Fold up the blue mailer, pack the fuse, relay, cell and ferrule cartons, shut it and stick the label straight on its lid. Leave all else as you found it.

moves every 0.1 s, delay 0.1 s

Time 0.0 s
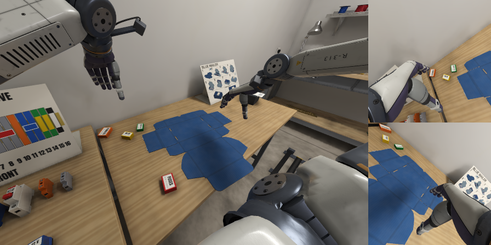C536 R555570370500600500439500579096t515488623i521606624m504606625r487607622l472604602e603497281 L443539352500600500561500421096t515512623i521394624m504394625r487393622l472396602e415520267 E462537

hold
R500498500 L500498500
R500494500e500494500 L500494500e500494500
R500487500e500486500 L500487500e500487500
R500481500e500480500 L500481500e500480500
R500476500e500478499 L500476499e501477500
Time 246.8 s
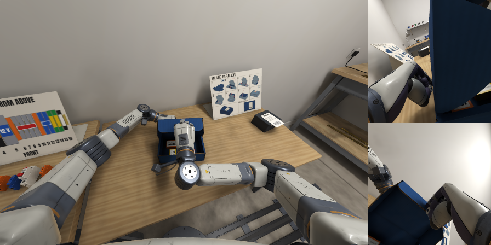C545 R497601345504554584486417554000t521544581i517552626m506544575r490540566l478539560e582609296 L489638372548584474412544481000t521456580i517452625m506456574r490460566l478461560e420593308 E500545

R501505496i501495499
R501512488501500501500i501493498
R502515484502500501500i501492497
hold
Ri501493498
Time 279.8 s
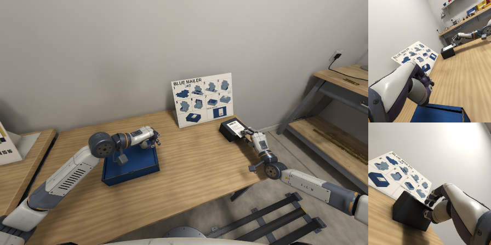C545 R586634364478547585488412545012t515532624i524558626m506559625r490540566l478539560e633588253 L470617336543588519437544436000t521456580i517453624m506456574r490460566l478461560e383609253 E500545

R500501500t500504501i500500499m501500500
Rt500504500m500501499
Rt500505500
Rt500506500
Ri500501500
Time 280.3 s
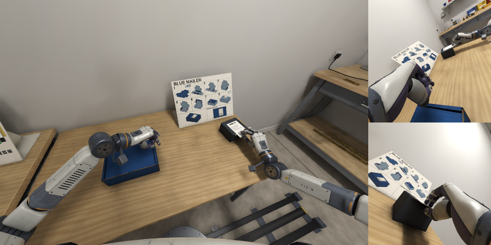C545 R586635364478547586488412545006t515538625i524558625m506558625r490540566l478539560e633588253 L470618336543588519437544436000t521456580i517453624m506456574r490460566l478461560e383609253 E500545

Rt500501499i499500500
Rt500505497i499497499m500497499r500500498l501500499
Rt500507497i499495499m500496498r500500497l501500497
Rt500506498m500496498r500500497e501493507
Rt500504499m500496498r500500497l501500497e502488512
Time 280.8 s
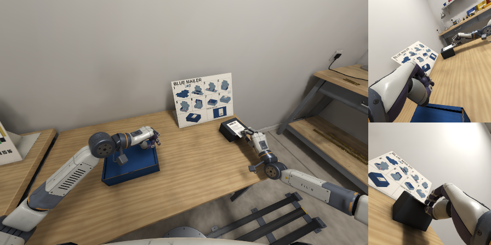C545 R586634364478547586488412545000t515543623i523558625m506558625r490540564l479539558e633588253 L470618336543588519437544436000t521456580i517453624m506456574r490460566l478461560e383609253 E500545

R500501500r500500497e503486513
Rr500500497l500500498e502489512
Rr500500497l500500498e501489512
Rl500500498e501488512
Rr500501497l500501498e500490512
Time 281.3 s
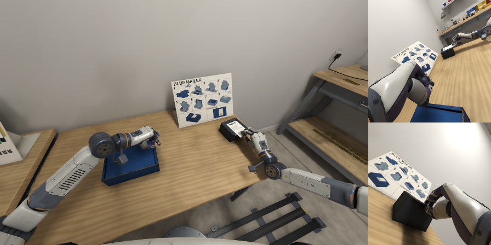C545 R586635364478547586488412545000t515543623i523558625m507558625r490540560l479539554e634583259 L470618336543588519437544436000t521456580i517453624m506456574r490460566l478461560e383609253 E500545

Re500490511
R500500500e500490511 L499500500
R500490500t500503499r500501499l500501499e503487504 L485500499501502499500
R500477500e506484496 L468500497502504498500
R500464500t500504499m499496499r499501499l500501499 L456500496502505497500e476474475
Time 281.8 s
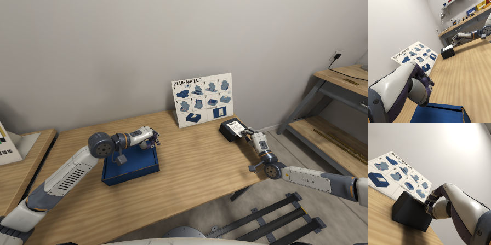C545 R586633364478547585488412545000t515543623i523557625m507557624r490541557l478541552e634577264 L468618336543588519437544436000t521456580i517453624m506456574r490460566l478461560e381607252 E500545

R499457498r499501499l500501499 L454501495502505497500e482480475
R492456498 L454501496502505497500e489487476
R482461499i500497499r500502499 L455501497502505497500e495494479
R465473498500501501500 L454501497502505497500
R451486497 L455501497502505497500
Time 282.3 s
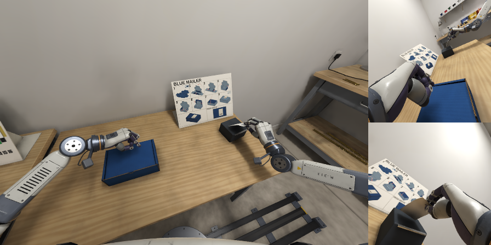C545 R582614364478547585488412546000t515543624i523556625m506555624r490542556l478542551e638568258 L445618334549585518434550444000t521456580i517453624m506456574r490460566l478461560e373599239 E500545

R443495495500501500500t500505498 L455501497502505498500
R441497495501502500500 L455501497502506498500
R440497495e481522534 L454501496502506498500
R440497495500502500500t500504499e477522537 L455501496502505497500
R441496495e472523537 L469501498501503498500
